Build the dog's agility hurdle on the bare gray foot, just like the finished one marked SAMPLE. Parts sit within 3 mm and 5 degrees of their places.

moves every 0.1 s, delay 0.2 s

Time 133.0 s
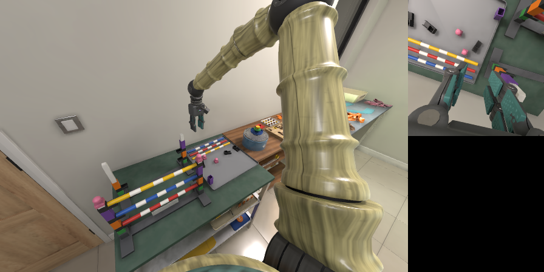C534 R489612429499600500420499440041e551488348

R538531520e517520515
R537530519e516520515
R537529518e517520515
R538530518e518522514
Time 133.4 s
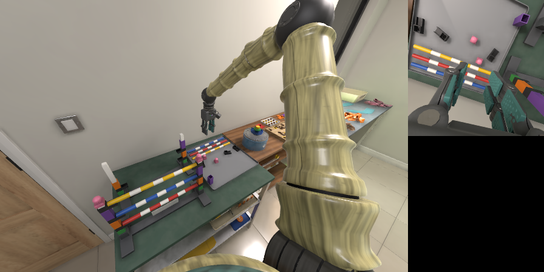C534 R504623437499600500420499440041e559496355

R537529519e517523513
R538530520e518525513
R539528520e518525513
R539527519e518525512
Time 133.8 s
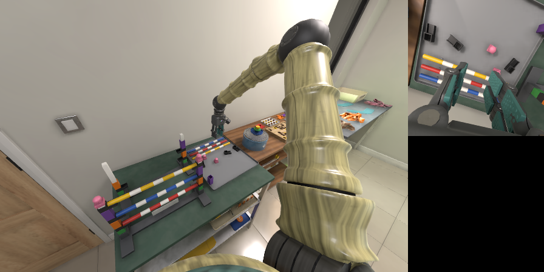C534 R521636445500600499420499440041e567506362

R539527519e518526511
R539528519e517528511
R538528519e516528510
R537529519e515530510
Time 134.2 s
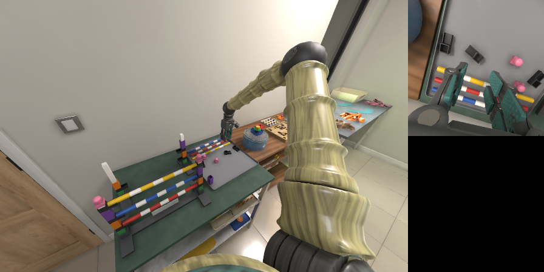C534 R541651456499600500420499440041e576518367

R532528516e512528509
R525526512e509525508
R515520508
R507515504
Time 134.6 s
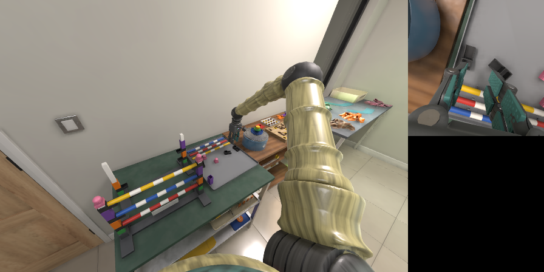C534 R557664464499600499420499440041e582532372

R502507500
R500501499
hold
hold
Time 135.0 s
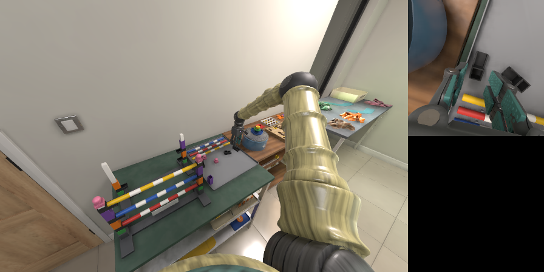C534 R561671466500600500420499440041e583538374

R499504499
R498509498
R499513499
R499513500501500500500
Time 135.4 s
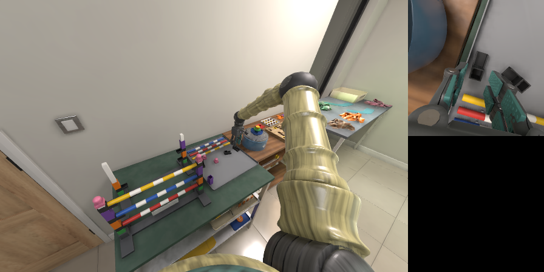C534 R561672466500600500420500440041e583538374

R499511499
R499507499
hold
hold
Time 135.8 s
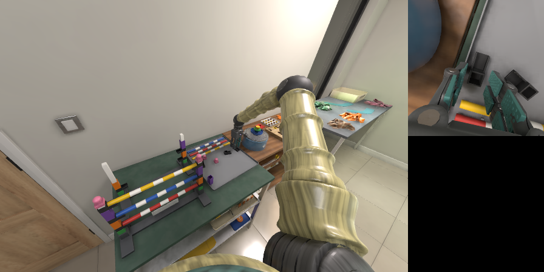C534 R561678466500600500420500440041e582542376

R500499499500500500480
hold
hold
hold
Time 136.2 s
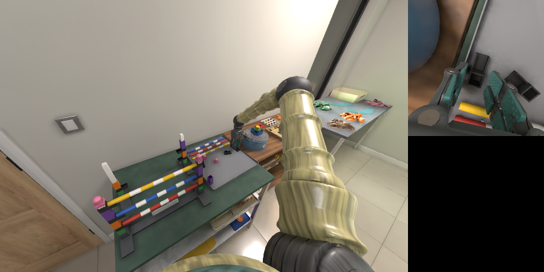C534 R561678466500600500420500440041e582542376

hold
hold
R499490500500500500492
R498479499
R492468495500503500500
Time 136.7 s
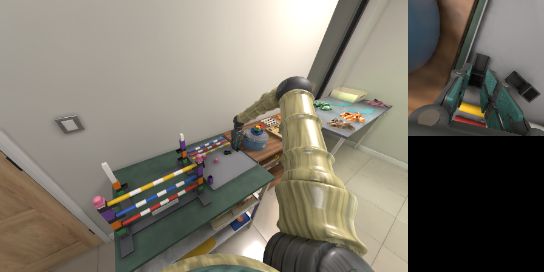C534 R561678466500600500420500440026e582542376

R485463490500507499500
R474461486500512499500e487465489
R466463482499516500500
R463466480499518500500
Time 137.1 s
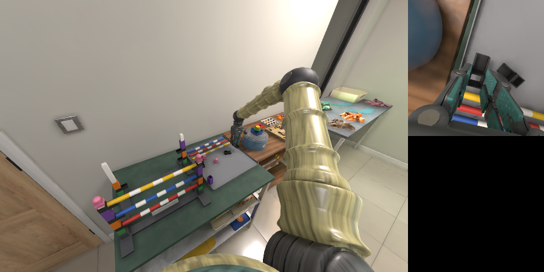C534 R558667464500600501417500444026e581532373

R462467480499518500500
R462468480499518500500
R462469480499519500500
R462468480499519500500
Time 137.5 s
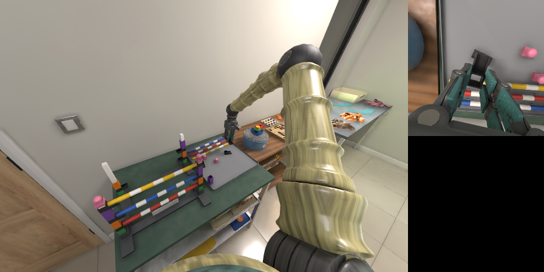C534 R543651456500600501406500467026e572516368

R461467480499518500500e472472484
R461466480499518500500
R463467481499518500500
R464467481499517500500
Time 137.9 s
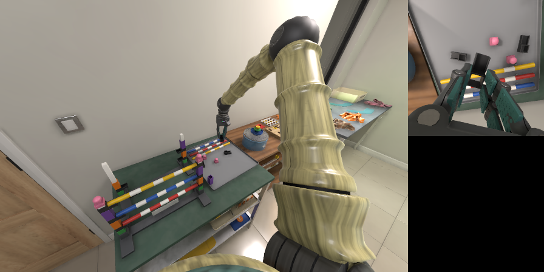C534 R528639449500600500400500492026e558502360

R463467480499517500500
R463466481500517500500
R462466481500517501500e473478476
R461468480499518501500e473480476
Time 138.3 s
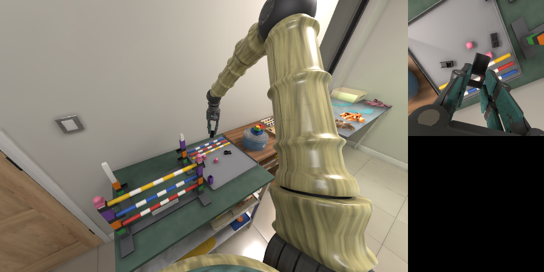C534 R510623439500600499402500522026e544490351

R461470480499518500500e469482475
R459474480500518500500e466485475
R457477479500518500500e464487474
R457482478500518500500e463490476
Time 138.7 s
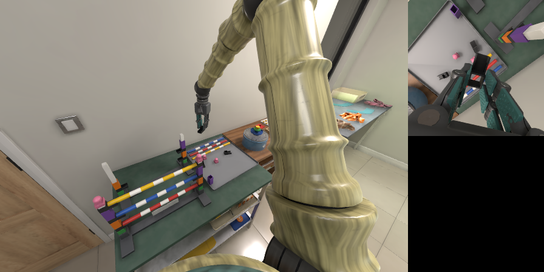C534 R495610432500600500410500545026e530481340

R457487479500518500500e462493477
R461494481500516500500e465497481
R466501484500513500500e470501486
R478508490500508500500
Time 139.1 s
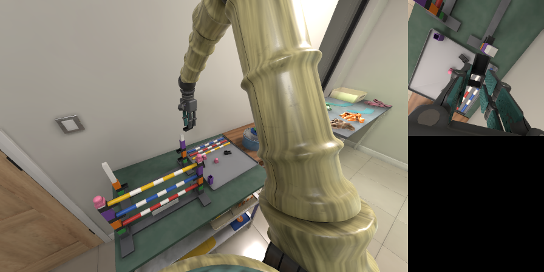C534 R474601421500600500429500570026e514476328

R489511495500504500500
R497508498
hold
R500499500
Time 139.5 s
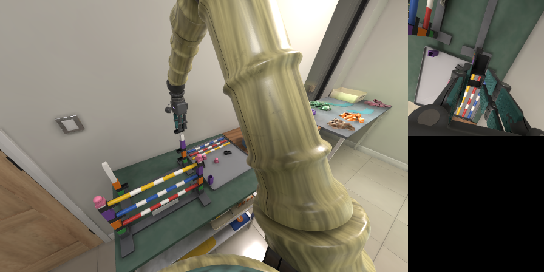C534 R464603416501600500439500579026e504477325

hold
R500501500
R500505500
R500510500500501501500
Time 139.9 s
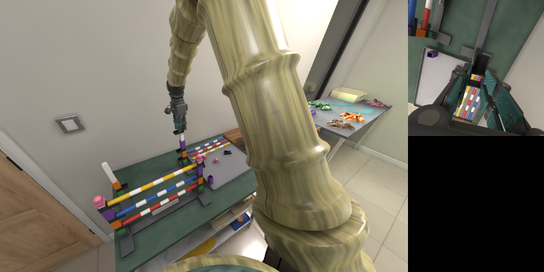C534 R464604416500600500439500579026e503477325

R500511500
R500509500500500500500
R500507499
R499506499
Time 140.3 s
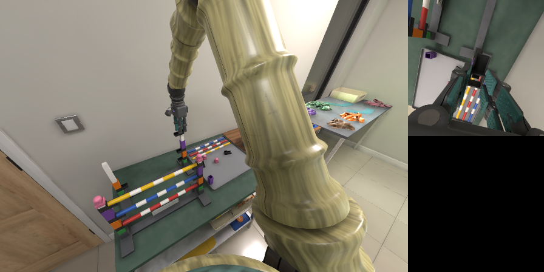C534 R464607416500600500440500580026e503479327

hold
hold
hold
hold
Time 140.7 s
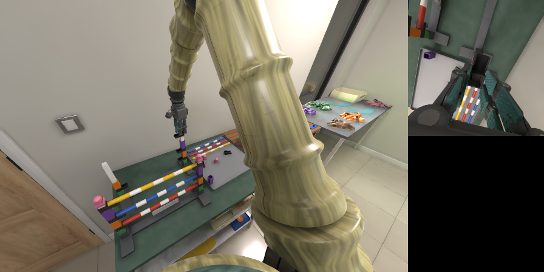C534 R464610416500600500440500580026e502480327

R500510499
R500521500
R500522500
R500515500
